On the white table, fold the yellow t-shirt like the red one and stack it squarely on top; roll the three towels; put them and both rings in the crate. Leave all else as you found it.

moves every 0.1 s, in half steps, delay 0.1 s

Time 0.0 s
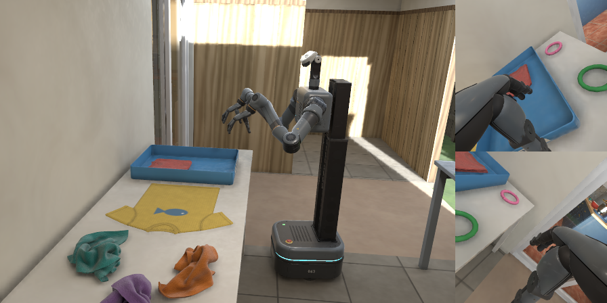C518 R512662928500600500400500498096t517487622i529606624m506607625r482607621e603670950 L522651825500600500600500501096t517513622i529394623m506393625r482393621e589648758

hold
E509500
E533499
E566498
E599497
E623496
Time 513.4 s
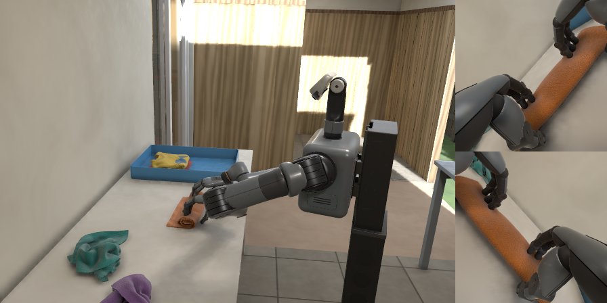C518 R477696671459591504410461482053t516513623i527582624m506583624r484581621e604657695 L472695631459591505584540462054t516488623i527418625m506418625r484419621e497634534

R498506501501500508500t502525495i499485498m500491499r500496500 L498506501501500508500t502476495i499515498m500508498r500504500
R499504503502500510500t502527492i499482496m500488498r501494500 L500504500501500508500t502474493i499518497m500511498r500505500
R501502502502500510500t502522492i499483496m500488498r501492500 L502502499502500510500t502481494i499516497m500511498r501507500
R500504500502500510500t501512496m500490499r501492500 L502504499502500510500t501489497i499513497m500509499r501508500
R500504500501502513500t501506498i499490498r501492499 L499504498500500511500m500508499r501507500
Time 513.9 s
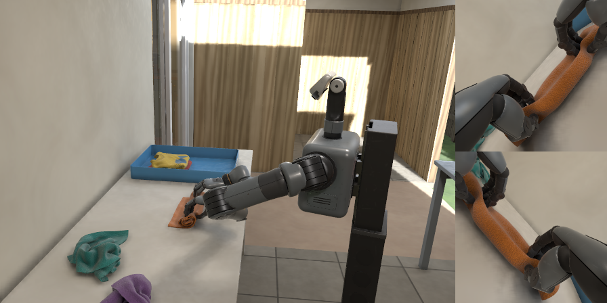C518 R476697672453588505413454481011t518541618i525566623m506572623r485574621e607661691 L471695631453588505581545463013t518460618i525432623m506428623r485426621e498635535

R501504502501502514500t500505499m500494499r501493499 L497504499501500513500i499511498r501506500
R501506502501500514500t501506499i499490498m500494499 L499504498501500514500t501491497i499512497m500507499r500505500
R501506502502500516500r500496500 L499506498501500519500t501489497i499513497m500508499
R499506503502500516500t500506498i499491498r500497500 L497506499501500519500t501490497i499512497r500504499
R499506503503500512500t500503500i499493499m500496500r500496500 Lt500493498i499511497e500502511
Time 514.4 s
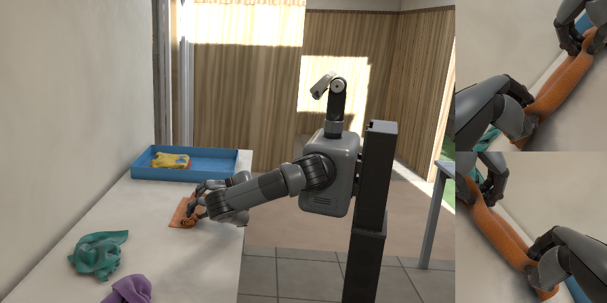C518 R476697671441580506420443481007t518541620i525563624m506565623r486564621e611669683 L471696631441580507573557464008t519459619i525434624m506434624r486436622e499638537

Rt500499501i500495499m500497500 L497504499t500497500i499509498m500506499r500504500
Rt499497501i500496499m500498500 L497504499500500500500t499501501i499507499m500504499
Rt500501500i500495499m500497500r500497500 Lt499498500m500505499
Rt501513496i499489497m500495499 Lt501486495i499514496m500508497r500503499
Rt503524490i499483494m500492497 L497504499t502476489i498519493m500511496
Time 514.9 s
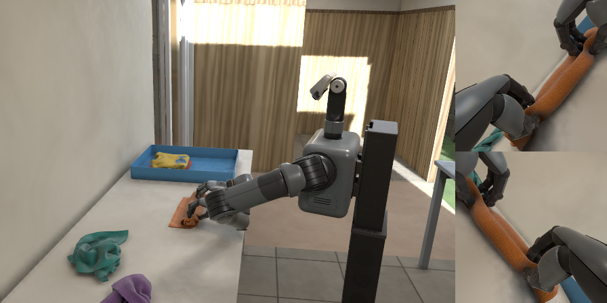C518 R476697671436577507424438480009t518538621i525562624m506563624r486560621e612672679 L471696631437577508570561464010t518461621i525435625m506435625r486439622e499638538

Rt503525488i499482493m500491496 Li498520493m500511496
Rt503524488i498481493m500490496r500498500 Lt502477488m500511495r500502500
Lt502476488i498520492m500512495r500503500
R499504503499500496500t503524488r500497500 L499502498499498498500
R504500500497500488500i498481492m500489496 L506500498497498488500
R513498499497502477500t503525488i498480492r500497499 L511500496496500478500i498521492
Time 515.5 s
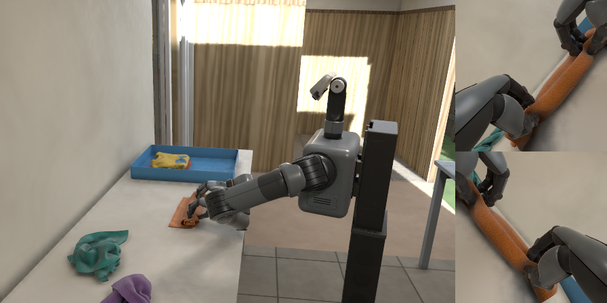C518 R476697671436577507424439480004t518541621i525561624m506562624r486558622e612672680 L471696631437577508571561464006t518459621i525436625m506437625r486441622e499638538

R517496500498502473500 L516498496496500474500
R518496497497500471500 L517496495497500471500r500502499
R516496498497500471500t503526487m500489496r500498500 L519498495497500471500t503475488m500512496e494484485
R517494500497500471500i498480492 L517496495495500472500r500502500
R522490500496500469500m500489496e479434551 L520492496495500470500r500502500
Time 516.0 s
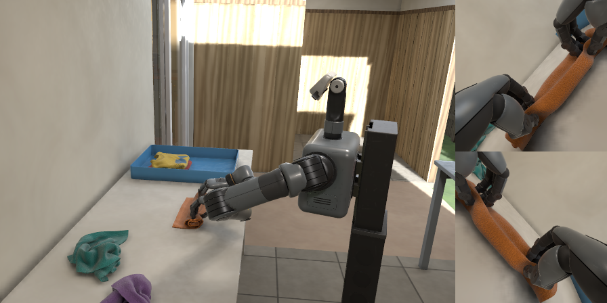C518 R480696670455589505412457482003t518541621i525561625m506561624r487556621e610660693 L476695630456589506582543463006t518459621i525437625m506438624r486442621e498635534

R525488499496500467500i498479492r500498499e478430547 L526490494495500465500t503474487i498521492m500512495
R526484496495500465500t503527486m500489495 L528486493495500465500r500502499
R524482495496500467500r500498499 L523484493496500467500
R507484497496500469500m500489496r500498500 L507484495497500471500
R490484502498500473500t504528486 L489486500496500474500t503473486
